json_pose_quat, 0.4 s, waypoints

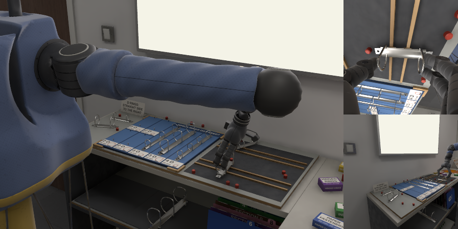R 567 -481 856, 8 32 -94, -99 -5 -10, 81, tips 0 -52 176, 15 51 177, -15 52 178. Base. Camera -735 -1113 1599, 77 52 -36, 56 -83 -1
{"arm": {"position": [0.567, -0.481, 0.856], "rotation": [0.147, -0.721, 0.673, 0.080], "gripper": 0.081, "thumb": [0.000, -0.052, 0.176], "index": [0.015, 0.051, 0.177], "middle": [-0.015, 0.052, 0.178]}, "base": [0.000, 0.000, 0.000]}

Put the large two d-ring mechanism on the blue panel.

{"arm": {"position": [0.567, -0.481, 0.860], "rotation": [0.147, -0.724, 0.669, 0.080], "gripper": 0.064, "thumb": [0.000, -0.045, 0.176], "index": [0.015, 0.044, 0.177], "middle": [-0.015, 0.046, 0.178]}}
